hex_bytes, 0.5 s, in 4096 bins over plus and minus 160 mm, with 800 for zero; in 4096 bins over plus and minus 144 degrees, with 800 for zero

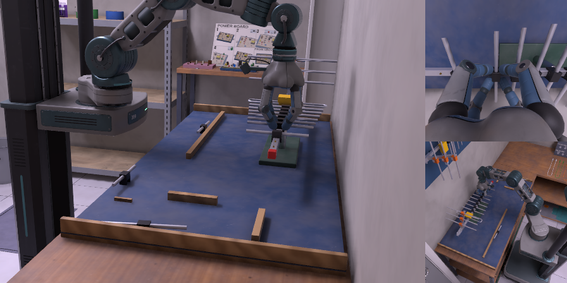R 184 308 1189, 1 100 0, 84 -1 54, 23, tips 0 -21 157, 21 0 157, 0 21 157, -22 0 156. Base. Camera 445, 1 29 96, 100 -3 0

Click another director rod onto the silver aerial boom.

801801785800800800D2680077082A8C18008438008C384374780083D800800800
